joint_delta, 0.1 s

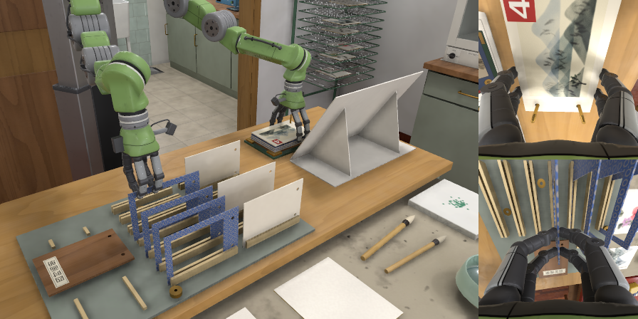R joints 41 18 42 48 45 -125 33, 502 -557 146, 12 -7 -99, 86 -49 13, 0, tips 18 -7 146, 18 7 146, -18 6 146, -18 -7 146. L joints -10 42 14 28 33 -102 11, 644 92 42, -1 -2 -100, -87 50 0, 121, tips 19 69 147, 18 -68 147, -18 -68 147, -18 69 147. Torso joints 813. Base. Camera 978 -1184 651, -33 81 -49, 92 39 2

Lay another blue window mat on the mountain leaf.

R508441567527544430521500t500515492i500478487m500477488r500522487 L500497501500501500499502t500500500i500500500m500500500r500500501 B500500500
